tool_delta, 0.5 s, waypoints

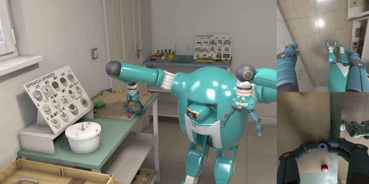R -69 767 1766, 1 100 1, 93 0 -37, 23, tips 0 -21 129, 12 19 130, -12 19 130. L 390 541 1036, 0 100 0, -84 0 54, 126, tips 0 75 145, 12 -74 147, -12 -74 147. Base. Camera 775, -2 33 94, 100 5 0

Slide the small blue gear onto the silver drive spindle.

R500500502500500500486t500506500i500491500m500492500 L500500500 B500500500
